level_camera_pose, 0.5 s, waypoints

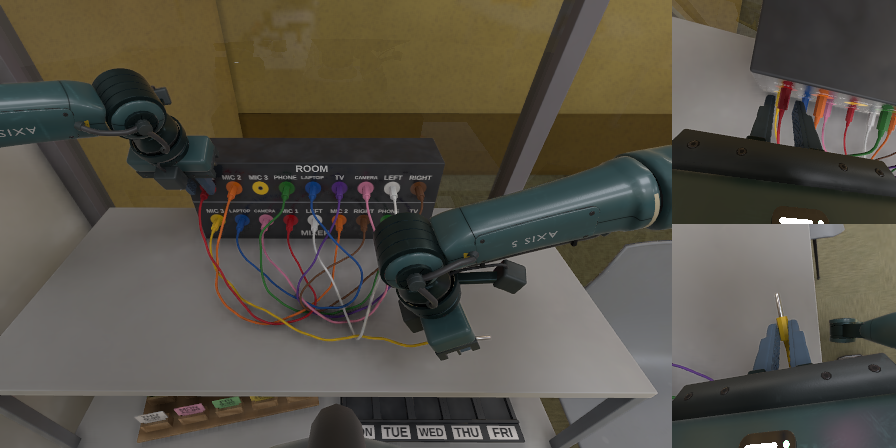R 171 417 237, 48 87 5, 9 1 -100, 12. L -239 328 474, 0 88 47, 100 0 0, 23. Base. Head 0 41. Camera 1282, 0 66 75, 100 0 0
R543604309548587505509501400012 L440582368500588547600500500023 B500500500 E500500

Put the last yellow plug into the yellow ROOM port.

R525587320543587522543502410000 L436576360491588547598500520023
